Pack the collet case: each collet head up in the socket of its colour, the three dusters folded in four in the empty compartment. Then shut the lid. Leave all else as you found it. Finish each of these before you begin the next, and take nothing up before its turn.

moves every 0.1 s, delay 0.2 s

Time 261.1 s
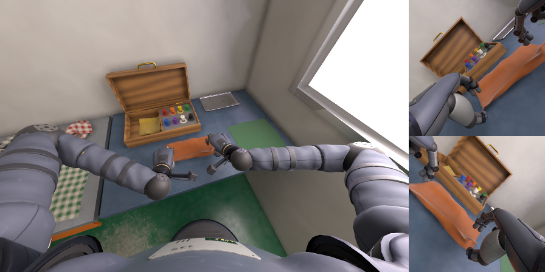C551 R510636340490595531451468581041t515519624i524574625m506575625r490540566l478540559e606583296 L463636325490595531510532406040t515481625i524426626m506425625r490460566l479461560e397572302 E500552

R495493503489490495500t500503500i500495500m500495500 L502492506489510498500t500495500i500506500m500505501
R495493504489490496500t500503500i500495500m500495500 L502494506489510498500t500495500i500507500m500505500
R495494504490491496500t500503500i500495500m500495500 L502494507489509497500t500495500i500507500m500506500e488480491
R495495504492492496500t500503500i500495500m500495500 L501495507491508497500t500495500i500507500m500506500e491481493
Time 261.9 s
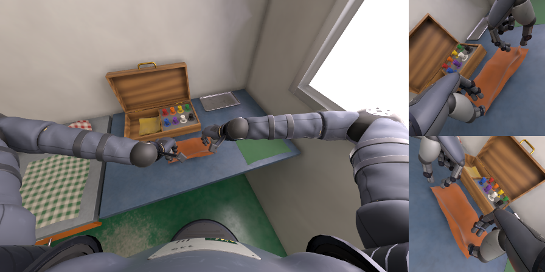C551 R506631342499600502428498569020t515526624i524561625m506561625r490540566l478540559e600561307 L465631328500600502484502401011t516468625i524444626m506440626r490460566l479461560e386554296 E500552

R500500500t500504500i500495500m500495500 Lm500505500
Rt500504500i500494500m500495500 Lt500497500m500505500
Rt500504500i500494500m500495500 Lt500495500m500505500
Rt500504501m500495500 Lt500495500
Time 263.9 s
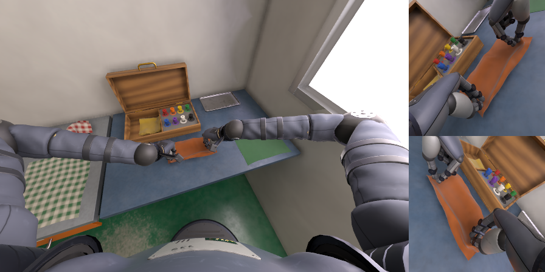C551 R507643346500600500427500568000t515542624i524551625m506550625r490541559l479540554e598567308 L463643331500600500483500401000t515459624i524450625m506450625r490459560l479460555e386560295 E500552

R504505489t504530485i495483493m498484491r499501500l500500501 L503504488t502484494i497511496m499509496e502502502
R504504488t505536480i493481491m498482489r500501498l500500499 L503502488t504471486i495518492m499515492e503502502
R505503488i494481490l500501498 L504501488t506465480i493521490m499517490r500499498l500499498
R505502488r500501497 L505501487m499516490
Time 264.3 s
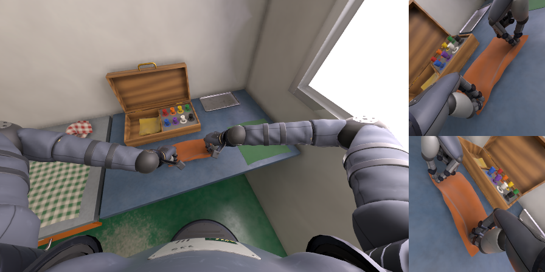C551 R509645341500600500427500568000t515545623i524549625m506546624r490542559l478540554e600569306 L464645326500600500483500401000t515456623i523452625m505453624r490459560l478460555e386562295 E500552

R504501488l500501498 L505501487r500499497
R504501488m498484489 L504500488l500499498
R503501490i493481490r500501499 L503500491i493517491r499499498
R502501492 L502500493
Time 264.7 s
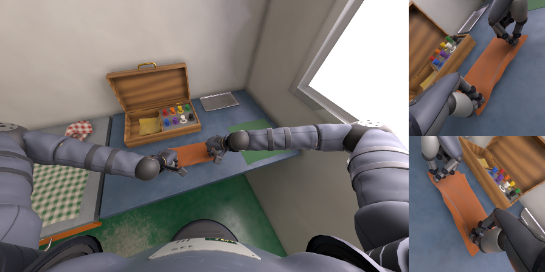C551 R510645336500600500427500568000t515546623i524548625m506546624r490542557l478542552e603570304 L466645321500600500483500401000t515454622i524454624m506454624r490458558l478459553e387564296 E500552

hold
R501501499 L500501499r500500499
hold
Rl500500499
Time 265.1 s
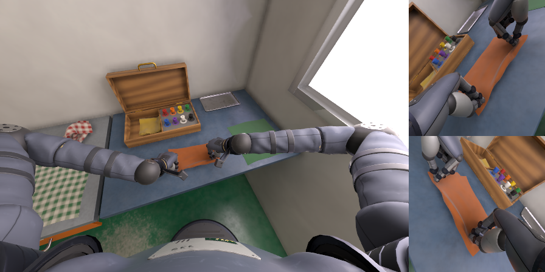C551 R511645334500600500427500568000t515546623i524547625m506546624r490543556l478542551e604571303 L467645319500600500483500401000t515454622i524453624m506454624r490457556l478458551e387565296 E500552

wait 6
R501496500e500493502 L501496500
R501491501e501490502 L501491501
R503485504 L503485503
R506482507i493483491m498484490 L505483505500501500500t505470482i493517491m498514490
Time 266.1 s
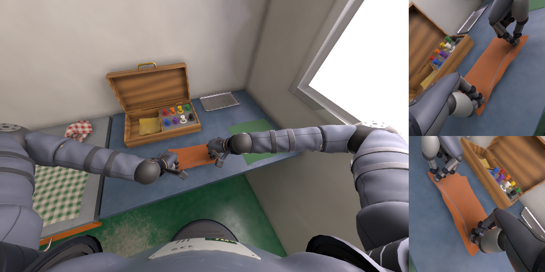C551 R512644334500600500427500568000t515546623i524547625m506546624r490543556l478542551e605569303 L467644319500600500483500401000t515454622i524453624m506454624r490457556l478458551e387564296 E500552

R510482514500502500500t503517491i497494497m500496496r500499502l501500501 L505487506500505500500t503484491i498504498m500503496r500501502l501501501e502487503
R514484521500505500500t500489500i500514501m501519501r500499503l501499503 L505491506500509500500t500512501i501485502m501483501r500501503l500501503
R518485526500506500500t500470503i499533501m501531502r500498508l501498507 L504493507500513500500t500533502i500469501m501465503r500502508l501503506
R520486529500506500500t499467503i501528501m500530503r500498507l500498505 L505493508500515500500t499536503i500470501m501471503r500501505l501502507
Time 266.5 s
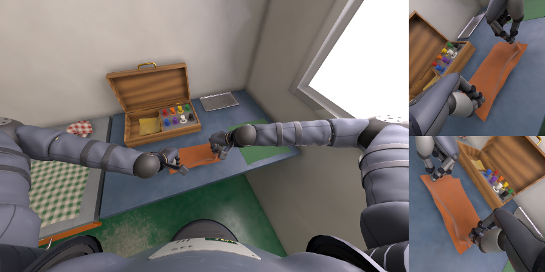C551 R516636340500600500430500571000t516546622i525551626m507550624r490542558l478541552e607563302 L469638321500600500476500403000t516454622i525449626m507450623r490458558l478459552e387559297 E500552

R520485530500507500500t499473501i499519499m499522500 L506492509500515500500i500481499m499478500
R521486530500507500500i499509499r500499503l500500502 L507491510500516500500i499490499m499492499r500500502l500500502
R522486531500506500500e504487498 L508492511500516500500t500503500r500500502l500500501
R521487531500506500500t500498500e502487500 L508493511500515500500r500500502e503483504
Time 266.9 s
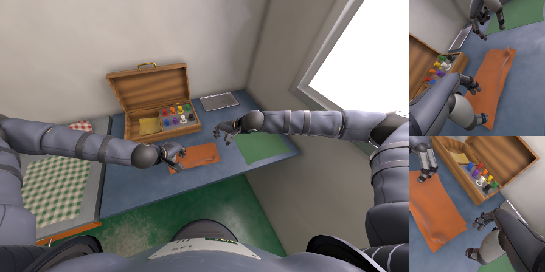C551 R525630353500600500437500578053t515513624i524580626m506582625r490540565l478539557e610558301 L471635325500600500454500411054t515489625i525421626m507418625r490459563l479461559e386554296 E500552

R521490532500506500500l501500501e500491501 L508494510500515499500r500500502e507483505
R521494533500506500500 L508494510500516499500e505483504
R521496533500505500500l500500501 L508496510500516500500e507488505
R520497534501505500500 L508497510500515500500e507493505
